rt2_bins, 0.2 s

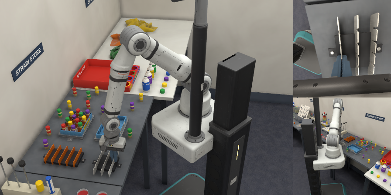R 172 417 30, 1 0 -100, 81 59 1, 1. Base. Camera -846 1051 1190, 63 -52 -57, -66 -75 -4

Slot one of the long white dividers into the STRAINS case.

0 128 127 132 128 128 128 255 128 128 128
